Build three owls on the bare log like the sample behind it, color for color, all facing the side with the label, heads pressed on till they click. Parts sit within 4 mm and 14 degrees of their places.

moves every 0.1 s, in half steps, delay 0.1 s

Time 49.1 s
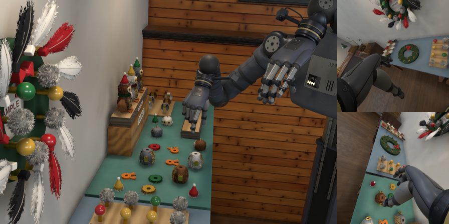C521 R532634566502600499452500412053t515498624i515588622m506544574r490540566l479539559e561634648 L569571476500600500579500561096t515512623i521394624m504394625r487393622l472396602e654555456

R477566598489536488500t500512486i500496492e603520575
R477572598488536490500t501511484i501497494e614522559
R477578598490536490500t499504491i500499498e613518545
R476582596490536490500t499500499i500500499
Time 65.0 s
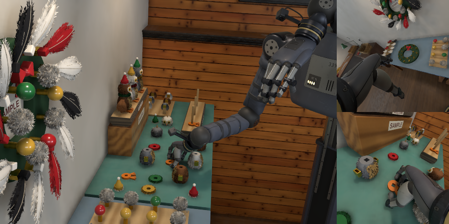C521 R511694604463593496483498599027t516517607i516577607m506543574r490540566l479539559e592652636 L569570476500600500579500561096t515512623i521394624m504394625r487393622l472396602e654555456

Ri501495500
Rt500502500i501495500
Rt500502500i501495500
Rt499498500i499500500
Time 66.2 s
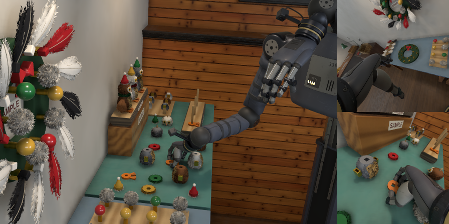C521 R511695604463593496483498599018t517523606i517569607m506543568r491540561l479540555e592652636 L569570476500600500579500561096t515512623i521394624m504394625r487393622l472396602e654555456

hold
Rm500500497r499501498l500500498
R498502502
R498496502
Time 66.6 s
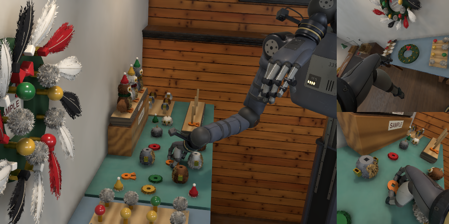C521 R511695604463593496483498599018t518523606i517569607m506543565r490541558l479540553e592652636 L569570476500600500579500561096t515512623i521394624m504394625r487393622l472396602e654555456

R498488502m500501499r500501499l500501499
R500480500t499502499
R502474502t499500499i500497499m500501500r500502500l500501500
R504458511m500500502r500501501l500500501
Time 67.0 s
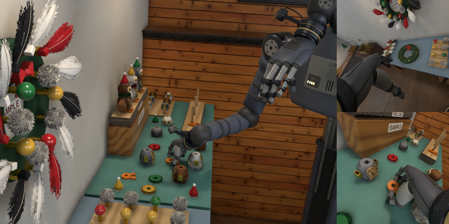C521 R511692605463593496483498599018t517523607i517569607m506544563r490542557l478541551e592652636 L569571476500600500579500561096t515512623i521394624m504394625r487393622l472396602e654555456

R507442527m500500503r500500502l500499502
R514432552500502500500m500499503r500499502l501499502e505490546
R521430575500504500500e512486563
R526436591500504500500e524482571
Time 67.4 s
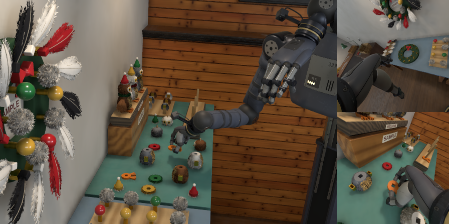C521 R513679613463593496484498599019t517522606i517569607m506544567r490541559l479540554e593651642 L569571476500600500579500561096t515512623i521394624m504394625r487393622l472396602e654555456

R528444598500504500500t500502499e533478575
R528452602500504500500t500503499i500496499m500501499e541474573
R529458604500504500500i501496499m500501498r500501499l500501499e549472570
R531464606500504500500t500502499r500501498e554468567
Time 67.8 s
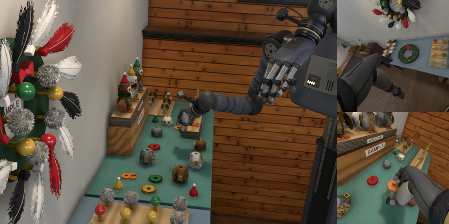C521 R519667635463593497487498599019t517523606i517569608m506544566r490541559l479540554e600646658 L569570476500600500579500561096t515512623i521394624m504394625r487393622l472396602e654555456

R532468608502504500500t500500499i501497499r500500499l500500499e559466562
R532470608502506500500i500497499m500500501r500500501l500499501e563464553
R532472608m500500502e568462544
R532476610500504500500t500501500r500500502e571460537
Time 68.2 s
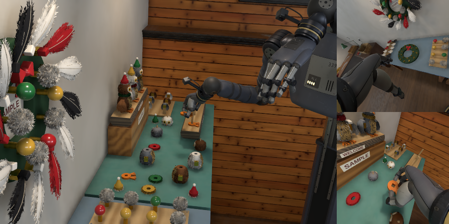C521 R526660658463593498490498599019t517522606i517569608m506544566r490542559l478540553e613638671 L569570476500600500579500561096t515512623i521394624m504394625r487393622l472396602e654555456

R532478610500506502500e569462529
R532482610e565462522
R532486612502504500500e561462519
R532488612502506500500e556464513
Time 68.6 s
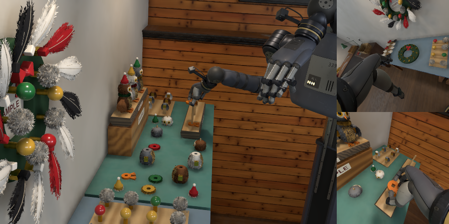C521 R533655682462593499492498600019t517522607i517569608m506544567r490542560l478540554e628630678 L569571476500600500579500561096t515512623i521394624m504394625r487393622l472396602e654555456

R532490610e546482497
R532498608500504500500e538498484
R530506598500504500500
R520514571500504502500m500499501
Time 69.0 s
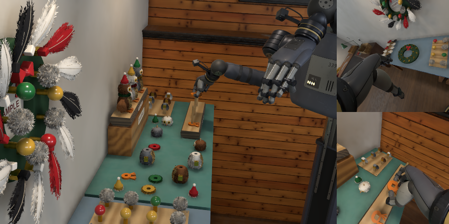C521 R540654706463593500496499600019t517522607i517569608m506544567r490542560l478540554e638625678 L569570476500600500579500561096t515512623i521394624m504394625r487393622l472396602e654555456

R512520542e507508486
R506514519502502500500e501514485
hold
R500500500l501500501
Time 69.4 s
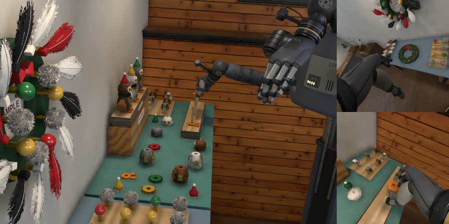C521 R542657715462593500497498600019t517522607i517569608m506544568r490542560l478540554e641626676 L569570477500600500579500561096t515512623i521394624m504394625r487393622l472396602e654555456

hold
hold
R500504500
R498508500
R498510500
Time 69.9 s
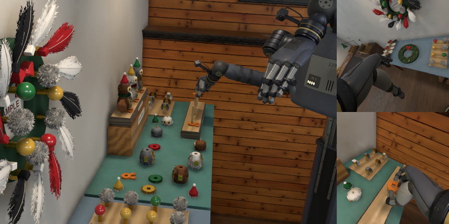C521 R542658715462593501497498600019t517522607i517569608m506544568r490542560l479540555e641626676 L569570476500600500579500561096t515512623i521394624m504394625r487393622l472396602e654555456

R500510500
R502510500
R500508500
R500508500
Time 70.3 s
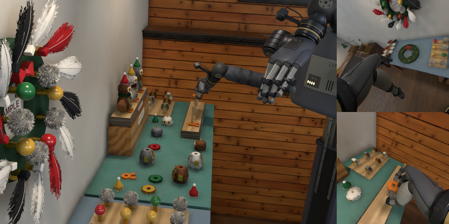C521 R542660715462593501497498600019t517522607i517569608m506544568r490542561l479540555e641627675 L569570476500600500579500561096t515512623i521394624m504394625r487393622l472396602e654555456

R500510500
R500510500
R500508500
hold
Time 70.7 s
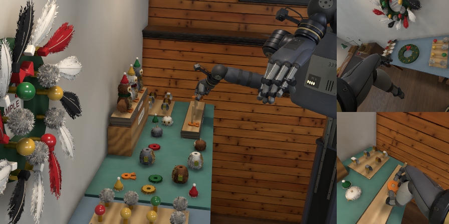C521 R542662715462593501497498600019t517522607i517569608m506544568r490542561l479540555e641628674 L569570476500600500579500561096t515512623i521394624m504394625r487393622l472396602e654555456

hold
hold
R500514500
R500526500
R500532500
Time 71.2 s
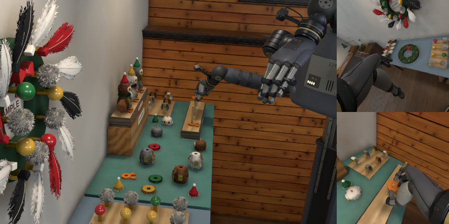C521 R542664715462593501497498600019t517522607i517569608m506544568r490542561l479540555e641628674 L569570476500600500579500561096t515512623i521394624m504394625r487393622l472396602e654555456

R500534500
R502536500e502506491
R500536500
R500534500
